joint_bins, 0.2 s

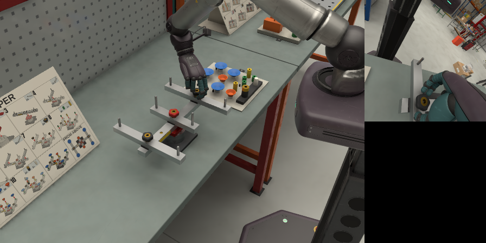R joints 0 64 -23 76 -145 -83 6, 496 -72 124, 0 0 -100, -75 66 0, 41, tips 15 19 124, 23 75 125, 6 75 125, -10 41 66, -22 39 59. Torso joints 864. Base. Camera 165 952 909, 27 -71 -65, -94 -35 0

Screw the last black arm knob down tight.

127 128 128 127 125 127 124 84 128 132 128 128 125 129 128 124 128 128 128 128 128 128 128 128 128 128 128
